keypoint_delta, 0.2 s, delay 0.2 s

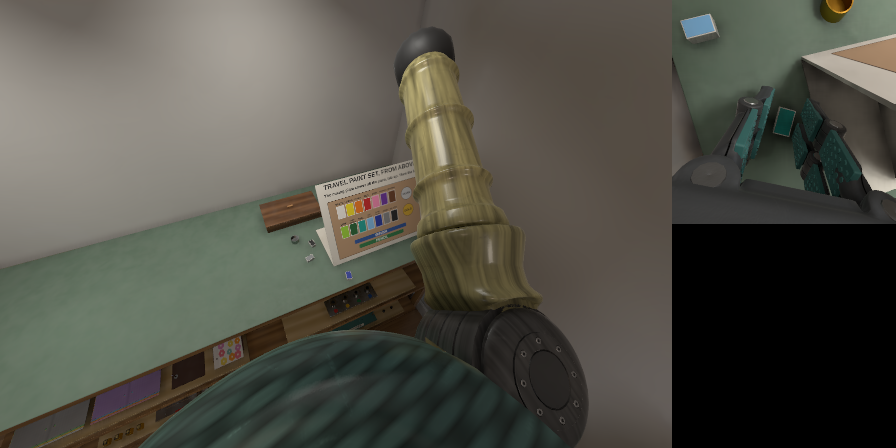R 389 693 693, -5 92 -39, -99 0 12, 32. Base. Head -33 48. Camera 726, 0 74 67, 100 0 0

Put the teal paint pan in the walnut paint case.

R500504500480500502520500498 B500500500
